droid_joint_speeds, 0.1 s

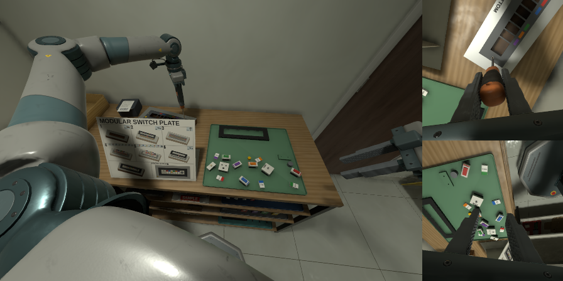R joints 102 63 -97 120 -69 70 -36, 506 -230 282, 0 43 -90, -100 0 0, 46. L joints 102 59 -107 86 -83 83 164, 636 477 213, 0 0 -100, 66 75 0, 32. Torso joints 770. Base. Head 27 50. Camera 124 35 671, 57 29 -77, 45 -89 0

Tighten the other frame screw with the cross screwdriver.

[0.00, 0.00, 0.00, 0.00, 0.00, 0.00, 0.00, 0.64, -0.05, 0.00, -0.01, -0.01, -0.02, -0.05, 0.00, 0.82, 0.000, 0.000, 0.000, 0.00, 0.00, 0.00]
